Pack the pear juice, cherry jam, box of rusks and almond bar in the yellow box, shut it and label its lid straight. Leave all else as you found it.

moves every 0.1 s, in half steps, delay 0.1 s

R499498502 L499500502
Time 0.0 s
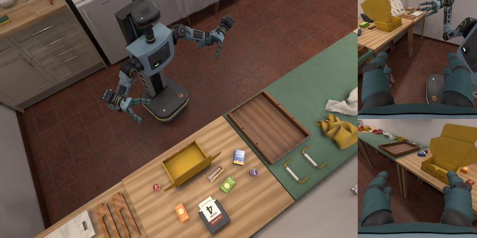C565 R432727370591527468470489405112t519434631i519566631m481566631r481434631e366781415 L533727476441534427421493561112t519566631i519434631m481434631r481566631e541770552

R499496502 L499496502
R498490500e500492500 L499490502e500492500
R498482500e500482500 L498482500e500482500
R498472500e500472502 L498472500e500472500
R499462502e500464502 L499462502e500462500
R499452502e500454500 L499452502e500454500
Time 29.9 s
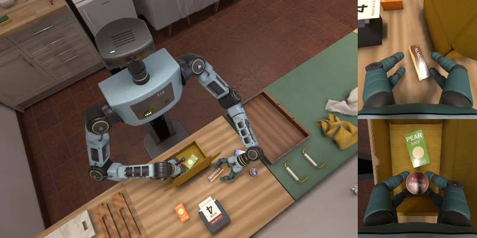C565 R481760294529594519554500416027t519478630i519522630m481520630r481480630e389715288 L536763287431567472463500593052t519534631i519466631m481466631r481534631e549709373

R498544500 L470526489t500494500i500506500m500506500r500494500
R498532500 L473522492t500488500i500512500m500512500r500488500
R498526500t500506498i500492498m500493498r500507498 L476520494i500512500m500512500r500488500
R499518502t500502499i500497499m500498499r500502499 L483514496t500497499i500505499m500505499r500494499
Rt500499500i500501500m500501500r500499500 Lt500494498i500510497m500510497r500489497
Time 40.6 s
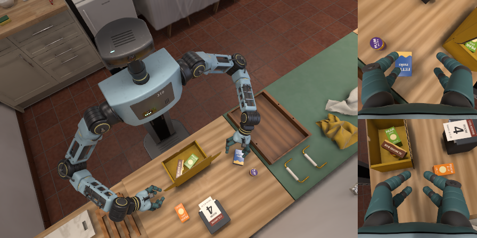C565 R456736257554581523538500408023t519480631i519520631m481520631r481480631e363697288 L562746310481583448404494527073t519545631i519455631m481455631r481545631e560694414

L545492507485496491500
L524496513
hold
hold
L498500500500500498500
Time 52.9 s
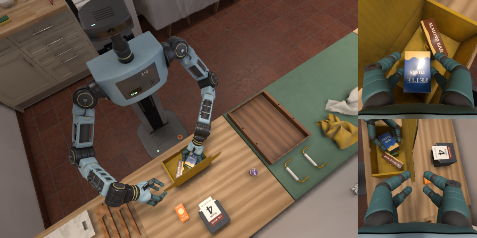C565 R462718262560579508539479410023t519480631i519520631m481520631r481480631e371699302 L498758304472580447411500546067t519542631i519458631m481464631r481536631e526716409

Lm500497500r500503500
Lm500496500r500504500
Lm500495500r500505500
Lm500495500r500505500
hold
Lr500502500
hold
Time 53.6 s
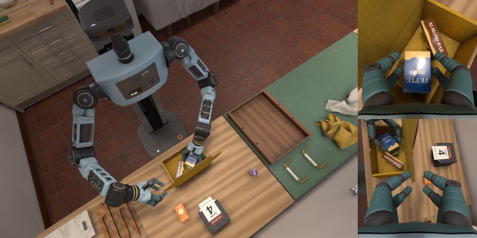C565 R462718262560579508539479410023t519480631i519520631m481520631r481480631e371699302 L498758304472580447411500546067t519542631i519458631m481458631r481542631e526716409

hold
L499474502
L501448506
L514420515498504499500e530476505
L528408530497508497500t500494500i500506500m500506500r500494500e544468518
L549402547495512495500t500488500i500512500m500512500r500488500
L565402560492516492500t500488500r500488500
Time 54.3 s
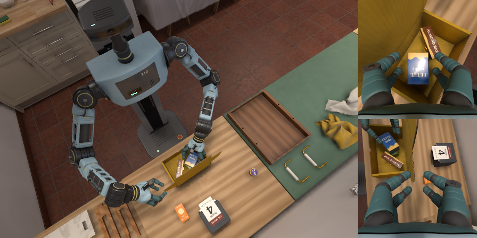C565 R462718262561579508539479410023t519480631i519520631m481520631r481480631e371699302 L501744306472580446412502548062t519539631i519460631m481460631r481540631e533711411

L578404563491520490500t500488500i500512500m500512500r500488500
L587408560491524488500t500488500i500512500m500512500r500488500
L599412547488530486500t500498499i500503499m500503499r500497499
L606420529488534485500t500494498i500509498m500509498r500491498
L611438497490534484500t500498500i500502500m500502500r500498500
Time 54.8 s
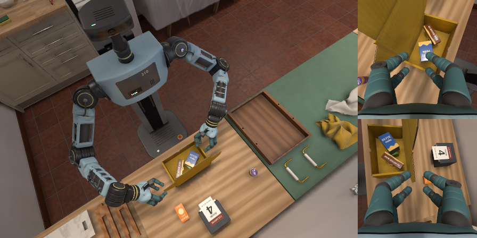C565 R462718262560579508539479410023t519480631i519520631m481520631r481480631e371699302 L519725318470578445422513561033t519524631i519475631m481475631r481525631e543699423

L605456467492530485500t500494500i500507499m500507499r500493499
L583476452497520488500t500498501i500502501m500502501r500498501
L558490452500512492500t500498499i500504499m500504499r500496499
L530498470t500501500i500499500m500499500r500501500
Li500500501m500500501r500500501
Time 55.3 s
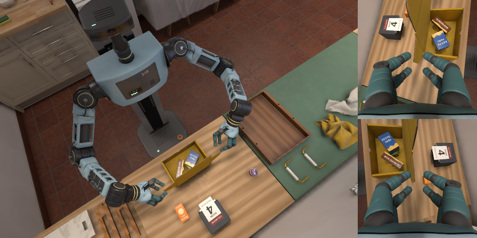C565 R462718261560579508539479410023t519480631i519520631m481520631r481480631e371699302 L537718311467579448436521574022t519519630i519481630m481481630r481519630e545695412

Li500499501m500499501r500501501
hold
hold
hold
hold
R506510507500502500500t500501500i500499500m500499500r500501500 L493510496500498500500i500501500m500501500r500499500
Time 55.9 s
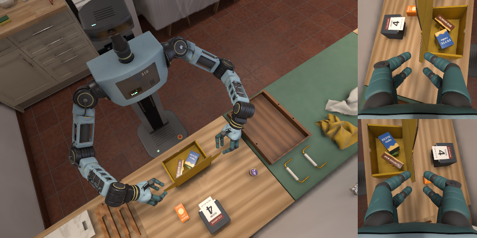C565 R462718262560579508539479410023t519480631i519520631m481520631r481480631e371699302 L538718310467579448436521573024t519520631i519480631m481480631r481520631e545695412

R513522511500504500500 L485522491t500497499i500507498m500507498r500494498
R518532516t500504499i500495499m500494499r500506499 L481532488t500497500i500503500m500503500r500497500
R520536515t500502500i500498500m500498500r500502500 L478536487500498500500t500498500i500504499m500504499r500496499
R520536515t500504499i500496499m500495499r500505499 L476536487t500499501i500499501m500500501r500500501
R520536515t500504500i500497500m500496500r500504500 L476536487t500498500i500504499m500504499r500496499
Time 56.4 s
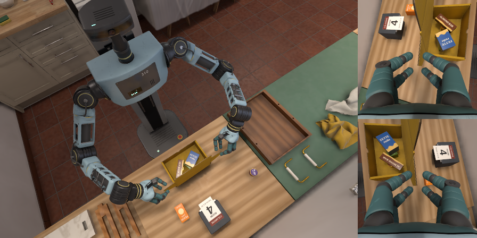C565 R465723264560579507538479410018t519483631i519517631m481517631r481484631e372702303 L535723308468579448435521573018t519518631i519484631m481484631r481516630e543698410

R518534516t500505500i500496500r500504500 L479534489t500497501i500503501m500503501r500497501
R516532515i500497501m500496501r500504501 L481530490t500496500i500504500m500504500r500496500
R511520510t500504500i500497500m500496500r500504500 L486520493t500496501i500504501m500504501r500497501
R505510505t500505500i500496500m500496500r500505500 Lt500495500i500505500m500505500r500496500
Ri500496500m500495500r500505500 L496502501t500495500i500505500m500505500r500496500
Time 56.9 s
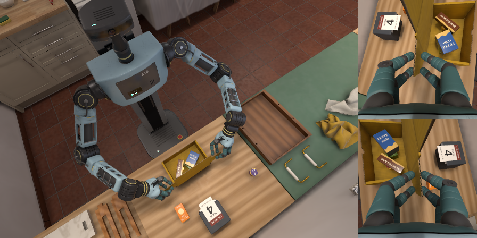C565 R469730266560579507538479410007t519489631i519513631m481511631r481489631e374704305 L531730305468579448435521573009t519513631i519488631m481488631r481512631e541700409

Rt500505500i500496500m500495500r500505500 Lt500494500i500505500m500505500r500495500
R499498502t499500500i500496500m500501500r500505500 Lt500494500i500505500m500505500r500495500
Ri500496501m500501500r500499500 Lt500497500i500500499m500501500r500495500
Rt500503499i500497499m500494498r500504498 Lt500497498i500506497m500505497r500496498
Rt500507497i500492496m500488495r500509495 Lt500494496i500511494m500511494r500492495
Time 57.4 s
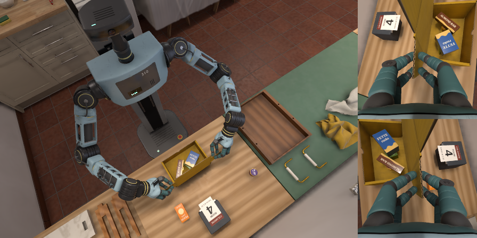C565 R469730266560579507538479410002t518491631i519509632m481511632r481492632e374704305 L531730305468579448435521573001t519508632i519491632m481491632r481508632e541700409

Rt500510496i500487493m500484493r500514493 Lt500491495i500515493m500515492r500488493
Ri500488494m500486494 Lt500492496
Rm500487494 Li500513494m500513494
hold
R498496500
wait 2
R495498505502510501500 L497498505502490501500
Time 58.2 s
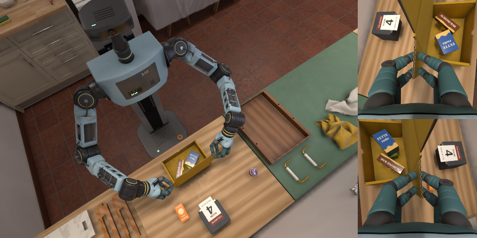C565 R469730266560579507538479410000t518493631i519508631m481508631r481493631e374704304 L531730305468579448435521573000t519507631i519492631m481493631r481507630e541700409

R494498510507522502500 L494498510505480505500
R491498515509534504500 L489498513508468508500
R492496518512540505500 L487498516511462510500
R492496518514542505500 L485498514511458510500
R495498520516542504500 L485498514509456512500
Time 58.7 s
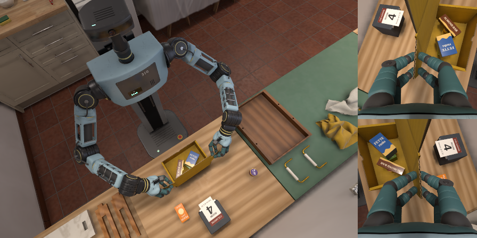C565 R468730268559581500520485403000t518493631i519508631m481508631r481494631e372705306 L530730307474581447421514560000t519508631i519493630m481492631r481507630e541701412

R497498519517544502500 L483498513509456512500
R499498521516544500500i500490495m500485493r500511495 L482498511508456515500
R499498521516544498500 L480498509506456515500
R501498520516544498500 L479498507506456515500i500511495r500490495
R503498522516544498500 L479498505504456516500
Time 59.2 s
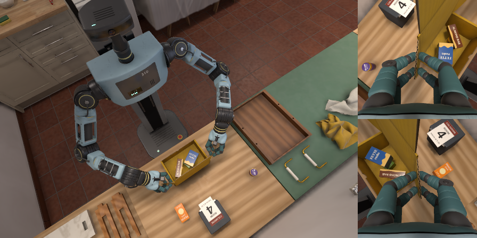C565 R468730272556582491488497401000t518493631i519507630m481509631r481495630e371708309 L527730309484582445405503532000t518508631i519494630m481492631r481507630e540704414

R505498521516544496500 L479498505502456518500
R507498521515544494500 L480498503501456518500e488514501
R507498521515544492500 L478500501498456517500
R506500523512544489500 L476500502495456514500
R504502526508542483500 L474502504491456513500
